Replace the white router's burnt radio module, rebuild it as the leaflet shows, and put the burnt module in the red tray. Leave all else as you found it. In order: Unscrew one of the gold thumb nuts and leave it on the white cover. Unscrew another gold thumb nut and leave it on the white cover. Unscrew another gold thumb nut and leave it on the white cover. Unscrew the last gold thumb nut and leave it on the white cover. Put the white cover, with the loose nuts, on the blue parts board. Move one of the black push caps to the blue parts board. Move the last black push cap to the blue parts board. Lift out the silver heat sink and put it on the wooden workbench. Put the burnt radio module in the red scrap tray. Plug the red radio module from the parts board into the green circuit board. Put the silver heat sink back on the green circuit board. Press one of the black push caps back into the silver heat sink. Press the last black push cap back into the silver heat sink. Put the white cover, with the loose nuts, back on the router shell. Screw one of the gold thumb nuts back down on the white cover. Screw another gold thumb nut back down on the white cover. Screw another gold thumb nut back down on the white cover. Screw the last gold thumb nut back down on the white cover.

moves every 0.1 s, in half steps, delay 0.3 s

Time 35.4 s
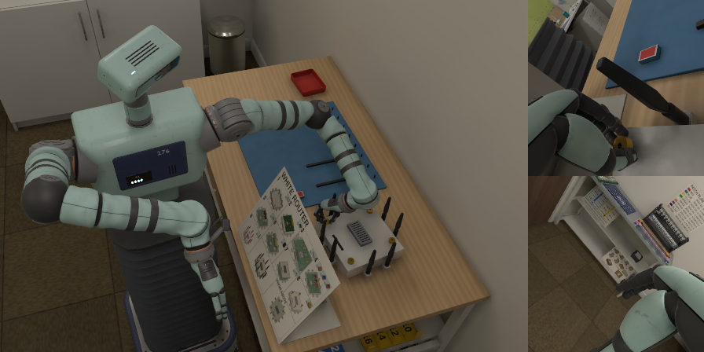C548 R479764393500600500538500407080t513490603i518589604m503590605e399695407 L560834502498600493595500468013t513474604i517449605m503448605e546762552

L498496502500494500500
Lt499491497i500506498m501504499
hold
L498496500
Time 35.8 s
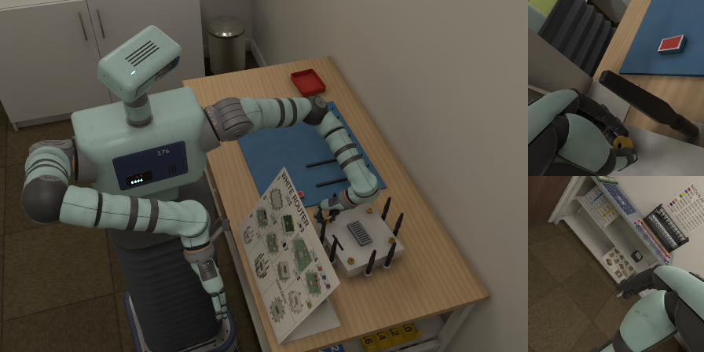C548 R479764393500600500538500407080t513490603i518589604m503590605e399695407 L559834503499600492599500487013t513474604i517449605m503448605e545762554

L498488498
L501482494
L506488480500500498500
L511498470
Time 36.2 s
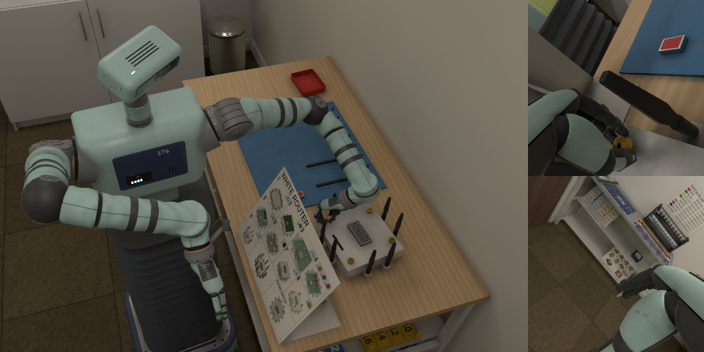C548 R479764393500600500538500407080t513490603i518589604m503590605e399695407 L559834502499600492599500487013t512474604i518449605m504447606e545762554

L508512476
L502520491
L498512500t502491498m500505498
L496502503
